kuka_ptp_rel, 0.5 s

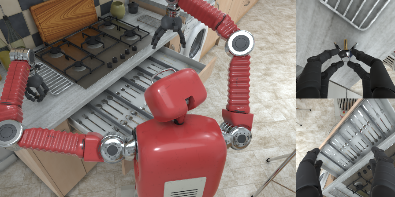R joints 157 8 -114 60 140 -105 -42, 542 -50 455, 0 0 -100, 0 100 0, 126, tips 18 -74 147, 18 74 147, -18 74 147, -18 -74 147. L joints 149 83 -112 89 -89 113 -98, 452 600 241, -2 6 -100, -23 -97 -6, 30, tips 19 21 147, 18 -24 146, -18 -12 147, -18 12 146. Torso joints 204. Camera -331 209 1021, 67 -14 -73, -15 -99 5

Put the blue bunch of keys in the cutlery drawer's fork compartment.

R: PTP_REL {A1 0.01, A2 0.24, A3 0.05, A4 0.35, A5 -0.08, A6 0.09, A7 0.09}
L: PTP_REL {A1 0.03, A2 -0.49, A3 0.45, A4 -0.30, A5 0.25, A6 0.48, A7 0.18}
L: GRIP(14.8)
